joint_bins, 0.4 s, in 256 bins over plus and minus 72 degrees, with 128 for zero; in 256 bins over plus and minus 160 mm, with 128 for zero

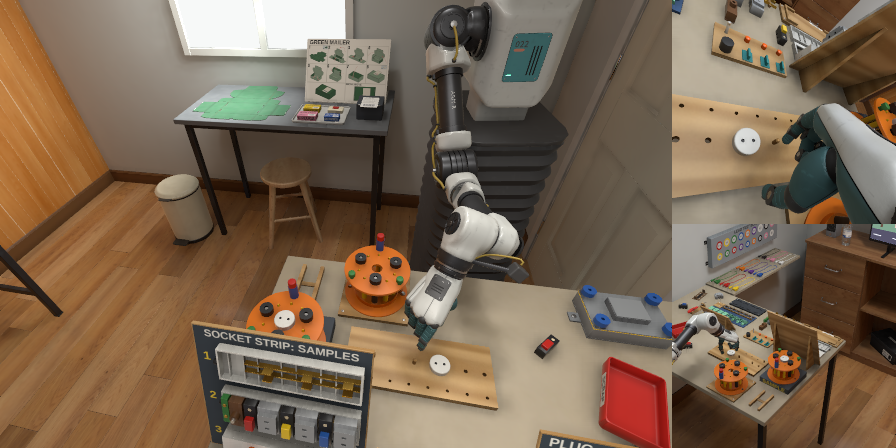R joints 31 -5 72 -28 -74 41, 592 -252 69, -1 0 -100, 78 -62 -1, 35, tips 15 12 125, 15 82 125, 6 43 74, -10 40 66, -21 39 60. Torso joints 387. Base. Camera 978 -398 685, -76 -6 -65, -5 100 -4

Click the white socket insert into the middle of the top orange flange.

139 126 101 121 140 142 95 128 128 128 128 128 128 128 128 128 128 128 128 128 128 128 128 128 128 128
